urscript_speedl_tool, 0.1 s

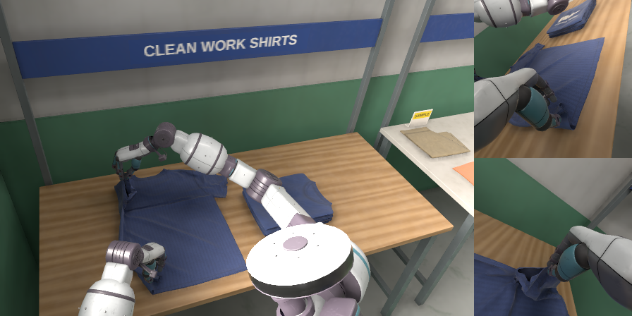R -376 1085 1209, -27 96 -4, -95 -27 -14, 0, tips 20 47 153, 29 62 155, 6 62 153. L -201 1211 844, 0 100 -1, -37 -1 -93, 33, tips 21 -31 153, 29 -84 154, 6 -85 155. Base. Camera 1262, 5 62 78, 100 -8 0

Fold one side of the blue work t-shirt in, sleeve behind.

speedl(in_tool([0.000, 0.000, 0.000, 0.00, 0.00, 0.00]), a=5) # right
rq_move(255) # right
set_thumb([0.000, 0.000, 0.000]) # right
set_index([0.000, 0.000, 0.000]) # right
set_middle([0.000, 0.000, 0.000]) # right
speedl(in_tool([0.000, 0.000, 0.000, 0.00, 0.00, 0.00]), a=5) # left
rq_move(184) # left
set_thumb([0.000, 0.000, 0.000]) # left
set_index([0.000, 0.000, 0.000]) # left
set_middle([0.000, 0.000, 0.000]) # left
set_base([0.000, 0.000, 0.00])
